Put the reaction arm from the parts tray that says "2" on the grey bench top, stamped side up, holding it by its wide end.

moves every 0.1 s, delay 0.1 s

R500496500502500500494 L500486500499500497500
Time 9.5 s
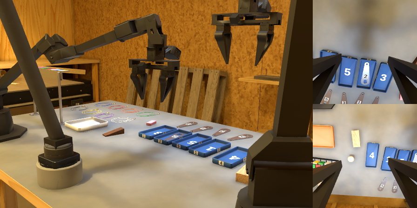C512 R551513438500600499422501562066 L500541474498600500422499562066

R498498504 L497485503
R495503512502500500490 L490484508
R491510523 L478476518
R486517534502501499493 L464466530
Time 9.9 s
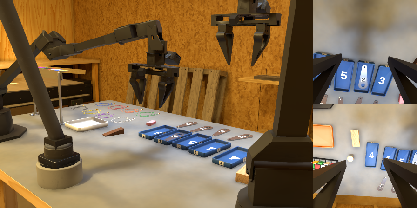C512 R551513438500600499422500562053 L499544474496600501422497562066

R482522543 L452462540
R478525549503501499494 L443464546
R476527553503501499500 L440462547
R475528555503501499500 L439463547
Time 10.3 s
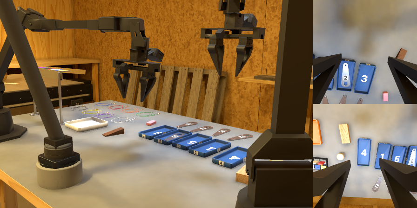C512 R546522451501600500423501563041 L484541486496600501422496563066

R476529555503501498500 L439464546
R476529556504502498500 L439466546
R476530556 L441470544
R475530555504502499500 L446473539
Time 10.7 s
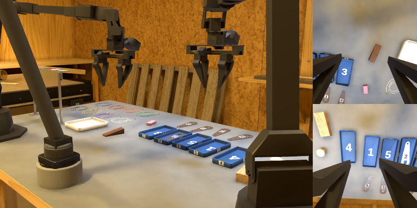C512 R539532467503600501424502565041 L466535500497600500422498563066

R474531554504501499500 L456477531
R474532553504502499500 L467480522
R475533552 L478484514
R477533551503502499500
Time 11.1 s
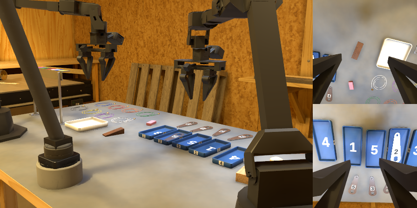C512 R531543482504600502425501567041 L453531509498600500422499563066

R479534550
R480534547503501499500
R482533542502501499500
R485530536
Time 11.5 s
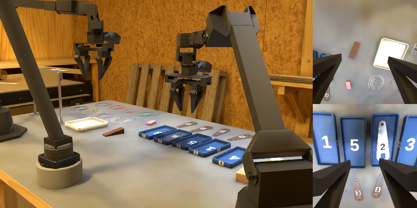C512 R525555497505600504427501568041 L451531511498600499422499562066

R489526529
R493522522
R496516517503500500500
R498509513
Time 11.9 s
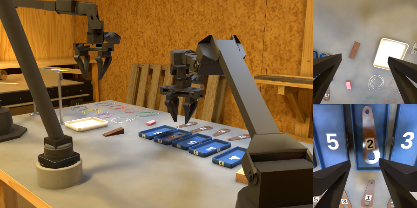C512 R522566505506600503427502568041 L451531511498600499422499562066

R499502510
R499497509
hold
R500492505
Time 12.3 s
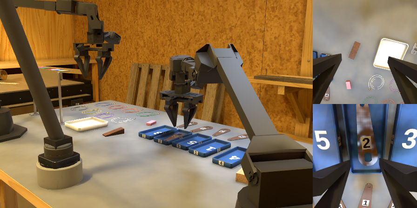C512 R522570507506600504427502568041 L451531511498600499422499562066

R500491503503500500500
hold
hold
hold
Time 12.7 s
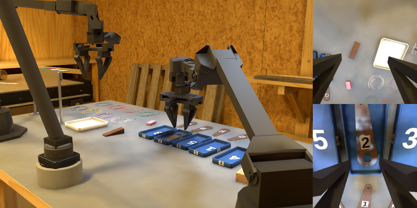C512 R522571507506600504427502568041 L451531511498600499422499562066

R499489502502500501500
R498492502502500502500
R498497502502499504500
R498503503502499504500
R499506503
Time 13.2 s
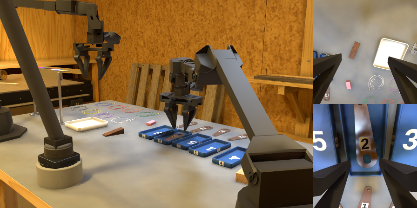C512 R521572507505600503427501568041 L451531511498600499422499562066

R500507503502500503500
R500506503
R500503503
R500500503
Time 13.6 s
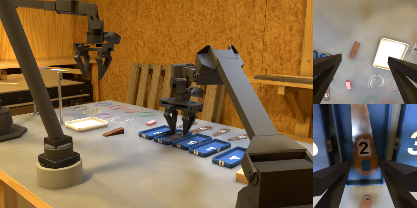C512 R521576507502600503426499568040 L451531511498600499422499562066

R500499503501500500500
hold
hold
R500499502501500500460
hold
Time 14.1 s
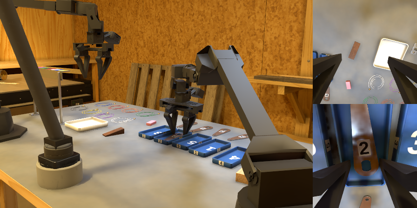C512 R521577508502600504426499568041 L451531511498600499422499562066

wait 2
R500497502
R500485503503500501500
R500470504504500501500
R499456504505500501500
R497443503506500501500
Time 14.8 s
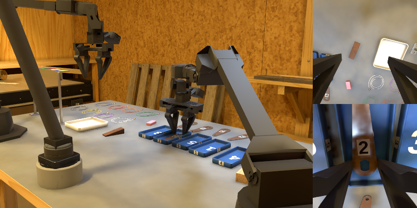C512 R521577508502600503426499568033 L451531511498600499422499562066

R495440503
R493442502507500502500
R493449502
hold
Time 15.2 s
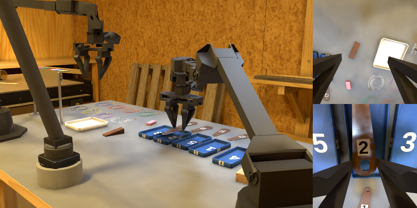C512 R521570506502600503426500568033 L451531511498600499422499562066

hold
R497465504
hold
hold
R494467501
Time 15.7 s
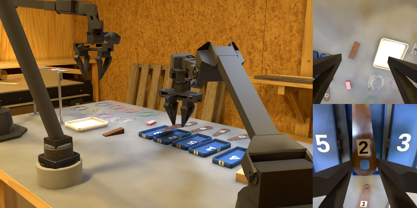C512 R520568506502600503426499568033 L451531511498600499422499562066

R490468496
R483467487
R475466477
R468466467
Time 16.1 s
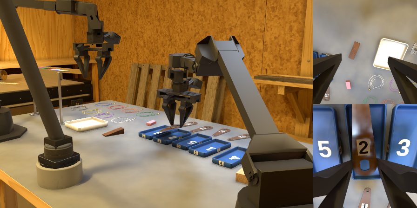C512 R519568504502600503427499568033 L451531511498600499422499562066

R462468460
R461473457
R462479458
R466486463
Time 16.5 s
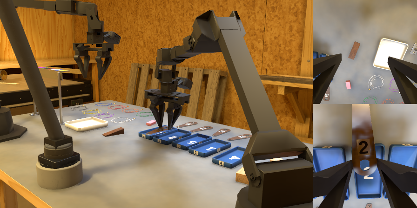C512 R508567491502600504427499568033 L451531511498600499422499562066

R471494469505499501500
R478507477503500500500
R485518483501500500500
R491518490
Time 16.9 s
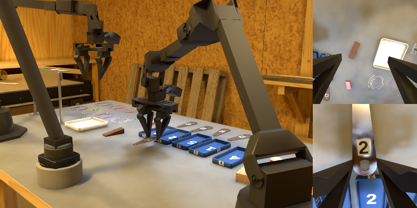C512 R499572480503600503427500568033 L451531511498600499422499562066

R496516496
R498513499
R499510500
hold
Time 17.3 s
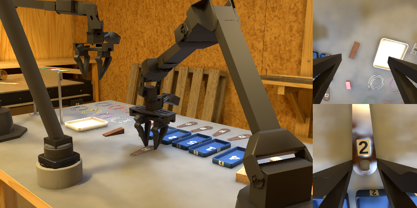C512 R498578479502600504427499568033 L451531511498600499422499562066

hold
R498500501501500500516
R498497502502500501532
R498495502
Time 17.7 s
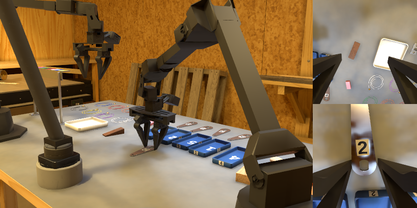C512 R498578479502600505427498568041 L451531511498600499422499562066

R500492501501500500500
R501481501502500500500
R500466502
R499448502504500501500
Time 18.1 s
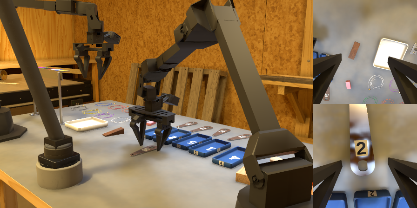C512 R498578479502600505427498568065 L451531511498600499422499562066

R497429504
R495413505
R495408504
R496417503506499503500
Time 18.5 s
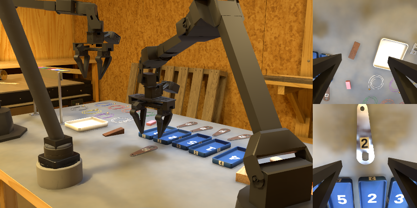C512 R498565478503600503427500568065 L451531511498600499422499562066

R497430503
R498447503
hold
hold
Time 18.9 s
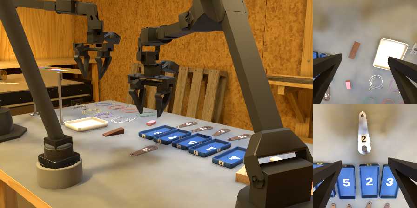C512 R498552478503600504426500568065 L451531511498600499422499562066

R498472502
hold
hold
hold
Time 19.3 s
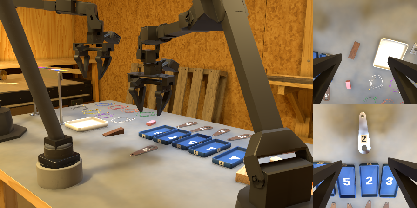C512 R498551478503600504426500568065 L451531511498600499422499562066

hold
hold
hold
hold
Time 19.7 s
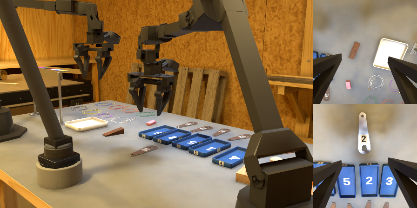C512 R498551478503600504426500568065 L451531511498600499422499562066

done
